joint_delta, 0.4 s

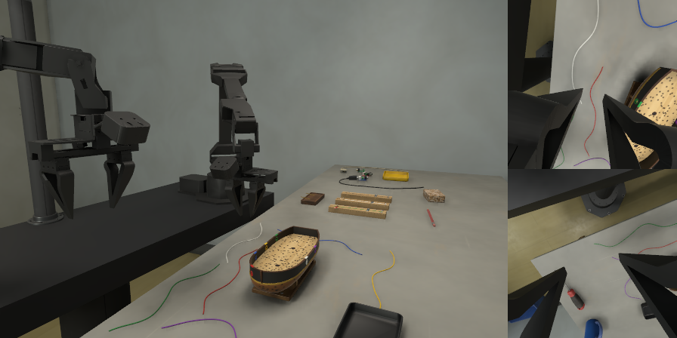R joints 50 7 91 -1 82 50, 312 -173 203, 1 -2 -100, 0 100 -2, 66. L joints 45 14 101 0 65 -39, 343 184 103, 0 0 -100, 99 10 0, 26. Camera 798 -468 355, -54 82 -19, 83 55 -1

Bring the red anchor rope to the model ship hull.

L493549512501437353500
